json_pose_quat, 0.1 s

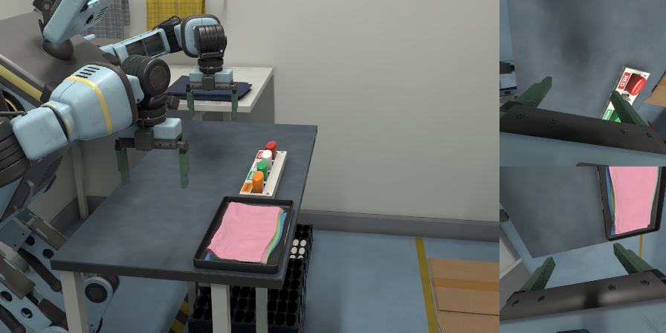R 453 -260 170, 1 1 -100, 100 0 1, 110. L 441 270 141, 1 1 -100, 100 1 1, 110. Base. Camera 843 -1302 642, -17 91 -38, 98 18 -2
{"right": {"position": [0.453, -0.260, 0.170], "rotation": [0.000, -0.706, -0.708, -0.007], "gripper": 0.110}, "left": {"position": [0.441, 0.270, 0.141], "rotation": [0.000, -0.704, -0.710, -0.004], "gripper": 0.110}, "base": [0.000, 0.000, 0.000]}

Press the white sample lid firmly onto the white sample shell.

{"right": {"position": [0.454, -0.260, 0.170]}, "left": {"position": [0.423, 0.279, 0.146], "rotation": [0.004, -0.704, -0.710, -0.002]}}
